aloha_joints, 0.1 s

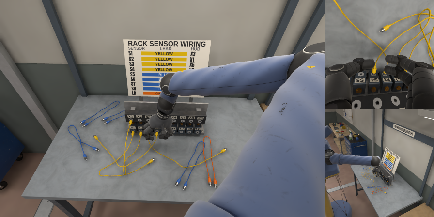R joints 98 45 -123 107 -52 3 56, 724 -237 89, 2 21 -98, -6 98 20, 23, tips 0 -24 159, 15 22 160, -15 22 160. Torso joints 845. Base. Camera 157 -264 853, 72 -1 -70, -2 -100 0
[1.712, 0.790, -2.138, 1.862, -0.907, 0.044, 0.978, 0.15, 0.000, -0.024, 0.159, 0.015, 0.022, 0.160, -0.015, 0.022, 0.160, 0.845, 0.000, 0.000, 0.000]

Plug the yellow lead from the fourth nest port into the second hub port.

[1.746, 0.697, -2.132, 1.910, -1.000, 0.050, 1.057, 0.15, 0.000, -0.023, 0.159, 0.015, 0.022, 0.160, -0.015, 0.023, 0.160, 0.848, 0.000, 0.000, -0.001]
